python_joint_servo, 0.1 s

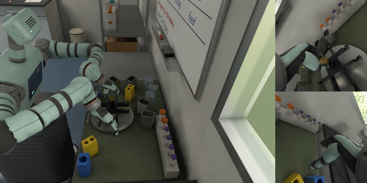R joints 105 89 -78 123 -144 108 -121, 516 -310 200, 0 1 -100, 82 -57 0, 73, tips 12 -4 105, 17 82 106, 4 82 105. L joints 101 24 -65 97 100 -130 140, 519 -60 155, -1 3 -100, -99 -12 1, 24, tips 14 -21 104, 19 -56 105, 4 -58 105. Torso joints 156. Base. Camera 581 -837 801, 7 79 -61, 100 -6 4
right.servo_j([1.830, 1.559, -1.356, 2.153, -2.515, 1.877, -2.115])
right.gripper.move(0.073)
right.move_thumb(0.012, -0.004, 0.105)
right.move_index(0.017, 0.082, 0.106)
right.move_middle(0.004, 0.082, 0.105)
left.servo_j([1.769, 0.425, -1.140, 1.699, 1.750, -2.277, 2.446])
left.gripper.move(0.024)
left.move_thumb(0.014, -0.021, 0.104)
left.move_index(0.019, -0.056, 0.105)
left.move_middle(0.004, -0.058, 0.105)
torso.move(0.156)
base.move(0.000, 0.000, 0.000)

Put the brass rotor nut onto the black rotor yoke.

right.servo_j([1.831, 1.562, -1.354, 2.155, -2.513, 1.878, -2.116])
right.gripper.move(0.074)
left.servo_j([1.586, 0.463, -0.945, 1.795, 1.539, -2.060, 1.822])
left.gripper.move(0.009)
left.move_thumb(0.016, -0.040, 0.098)
left.move_index(0.017, -0.044, 0.101)
left.move_middle(0.004, -0.051, 0.102)
